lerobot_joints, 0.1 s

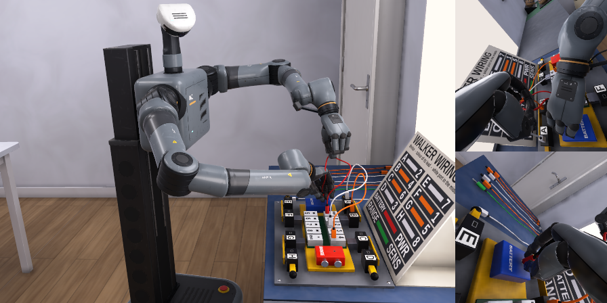R joints 34 61 -51 97 -77 29 114, 553 -82 67, 37 18 -91, 22 94 27, 0, tips 17 41 122, 25 61 125, 6 48 122, -13 50 121. L joints 85 45 -78 102 80 -48 22, 582 -75 196, 1 -1 -100, -53 85 -2, 0, tips 16 -38 107, 24 -49 109, 6 -45 63, -14 -43 56. Torso joints 557. Base. Camera 609 -1358 623, -26 92 -30, 97 26 -5
{"right_j1.pos": 34.4, "right_j2.pos": 60.8, "right_j3.pos": -50.9, "right_j4.pos": 96.9, "right_j5.pos": -77.4, "right_j6.pos": 29.5, "right_j7.pos": 113.8, "right_grip.pos": 0, "right_thumb_x.pos": 16.7, "right_thumb_y.pos": 40.8, "right_thumb_z.pos": 122.4, "right_index_x.pos": 24.7, "right_index_y.pos": 60.9, "right_index_z.pos": 125.4, "right_middle_x.pos": 5.6, "right_middle_y.pos": 47.8, "right_middle_z.pos": 122.2, "right_ring_x.pos": -12.8, "right_ring_y.pos": 49.8, "right_ring_z.pos": 121.0, "left_j1.pos": 85.0, "left_j2.pos": 45.0, "left_j3.pos": -77.9, "left_j4.pos": 102.1, "left_j5.pos": 79.5, "left_j6.pos": -47.9, "left_j7.pos": 21.5, "left_grip.pos": 0, "left_thumb_x.pos": 16.2, "left_thumb_y.pos": -38.5, "left_thumb_z.pos": 107.4, "left_index_x.pos": 24.1, "left_index_y.pos": -48.8, "left_index_z.pos": 108.8, "left_middle_x.pos": 5.6, "left_middle_y.pos": -45.1, "left_middle_z.pos": 63.4, "left_ring_x.pos": -13.6, "left_ring_y.pos": -43.2, "left_ring_z.pos": 56.4, "t1.pos": 557.0, "forward.pos": 0.0, "left.pos": 0.0, "turn_left.pos": 0.0}

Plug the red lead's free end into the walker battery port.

{"right_j1.pos": 33.8, "right_j2.pos": 59.8, "right_j3.pos": -51.4, "right_j4.pos": 95.6, "right_j5.pos": -77.3, "right_j6.pos": 29.5, "right_j7.pos": 112.6, "right_grip.pos": 0, "right_thumb_x.pos": 24.2, "right_thumb_y.pos": 65.5, "right_thumb_z.pos": 111.0, "right_index_x.pos": 22.7, "right_index_y.pos": 35.7, "right_index_z.pos": 114.3, "right_middle_x.pos": 5.6, "right_middle_y.pos": 44.2, "right_middle_z.pos": 120.2, "right_ring_x.pos": -12.9, "right_ring_y.pos": 49.8, "right_ring_z.pos": 121.1, "left_j1.pos": 85.0, "left_j2.pos": 44.7, "left_j3.pos": -77.9, "left_j4.pos": 101.6, "left_j5.pos": 79.8, "left_j6.pos": -48.0, "left_j7.pos": 21.1, "left_grip.pos": 0, "left_thumb_x.pos": 18.6, "left_thumb_y.pos": -48.6, "left_thumb_z.pos": 102.4, "left_index_x.pos": 23.2, "left_index_y.pos": -38.7, "left_index_z.pos": 101.1, "left_middle_x.pos": 5.6, "left_middle_y.pos": -45.1, "left_middle_z.pos": 63.3, "left_ring_x.pos": -13.5, "left_ring_y.pos": -43.3, "left_ring_z.pos": 56.4, "t1.pos": 556.4, "forward.pos": 0.0, "left.pos": 0.0, "turn_left.pos": 0.0}
